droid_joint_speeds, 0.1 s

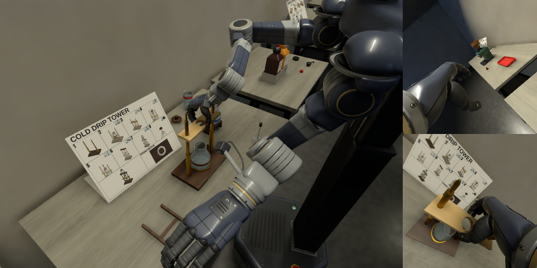R joints -1 81 -99 87 46 -94 109, 476 45 239, 0 -3 -100, 95 -32 1, 52, tips 18 8 125, 21 74 125, 4 74 126, -12 92 122, -27 93 108. L joints -3 29 68 124 -4 -71 -25, 352 556 349, 29 38 -88, -50 -72 -48, 74, tips 15 -2 124, 21 -91 126, 4 -92 125, -12 -92 122, -28 -93 107. Torso joints 677. Base. Camera 279 718 794, 20 -72 -66, -96 -27 0

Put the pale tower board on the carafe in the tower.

[-0.05, -0.26, -0.30, -0.24, -0.21, 0.32, 0.15, 0.62, 0.000, 0.000, 0.000, 0.000, 0.000, 0.000, 0.000, 0.000, 0.000, 0.000, 0.000, 0.000, 0.000, 0.000, 0.000, 0.02, 0.02, -0.01, 0.01, -0.01, -0.02, -0.01, 0.23, 0.000, 0.000, 0.000, 0.000, 0.000, 0.000, 0.000, 0.000, 0.000, 0.000, 0.000, 0.000, 0.000, 0.000, 0.000, -0.005, 0.000, 0.000, 0.00]
